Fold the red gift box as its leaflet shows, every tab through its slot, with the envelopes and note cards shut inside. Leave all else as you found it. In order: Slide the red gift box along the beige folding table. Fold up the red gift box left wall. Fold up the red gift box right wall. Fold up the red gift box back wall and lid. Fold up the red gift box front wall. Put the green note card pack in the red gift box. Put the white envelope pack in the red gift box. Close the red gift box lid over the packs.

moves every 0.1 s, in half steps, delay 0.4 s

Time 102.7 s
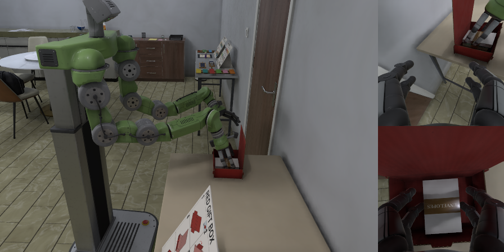C525 R552684543542591495489500401099t519442647i518557647m482547648r482456648e453634518 L559667604550554433414522454110t518564647i518438647m482437647r482562647e458647615

R462452507498498488500m500507499r500492499 L545474469500500510500
R428490514497498476500m500505499e466512495 L543474471500500510500e556464498
R403520517497498468500e446512492 L543472469502502510500e556460496
R395532519497496462500 L543472469502502510500
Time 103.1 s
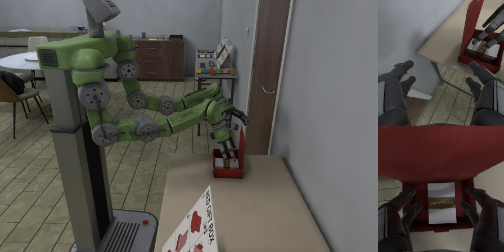C525 R551673543543590496489500401099t519442647i518557646m482550648r482450648e453630518 L569662598545558432412515455110t518563647i518438647m482437647r482562647e469639616

R393540517497494458500 L543474469502500510500
R397542517497494462500 L545476471502500510500
R422532514497496472500 L535480477500500508500
R462516507498498486500 L516490488
